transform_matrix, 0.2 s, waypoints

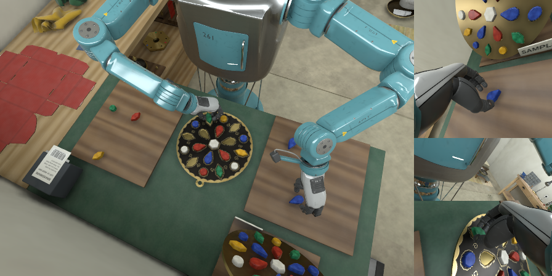R 382 44 31, -1 -1 -100, -57 82 0, 17, tips 15 30 124, 22 61 125, 4 62 125. L 547 409 53, 0 0 -100, -78 -63 0, 35, tips 15 -22 124, 21 -72 125, 4 -72 125. Base. Camera 720 236 732, -34 -22 -92, -39 92 -7
right matrix: -0.824 -0.567 -0.007 0.382 -0.567 0.824 -0.006 0.044 0.009 -0.001 -1.000 0.031; gripper: 0.017; thumb: 0.015 0.030 0.124; index: 0.022 0.061 0.125; middle: 0.004 0.062 0.125
left matrix: 0.630 -0.777 -0.001 0.547 -0.777 -0.630 -0.002 0.409 0.000 0.002 -1.000 0.053; gripper: 0.035; thumb: 0.015 -0.022 0.124; index: 0.021 -0.072 0.125; middle: 0.004 -0.072 0.125
base: 0.000 0.000 0.000

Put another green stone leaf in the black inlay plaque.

right matrix: -0.834 -0.552 0.001 0.382 -0.552 0.834 -0.002 0.045 0.001 -0.002 -1.000 0.030; gripper: 0.002; thumb: 0.016 0.041 0.121; index: 0.021 0.055 0.123; middle: 0.004 0.060 0.124
left matrix: 0.629 -0.777 -0.001 0.548 -0.777 -0.629 -0.001 0.409 0.000 0.002 -1.000 0.047; index: 0.021 -0.071 0.125
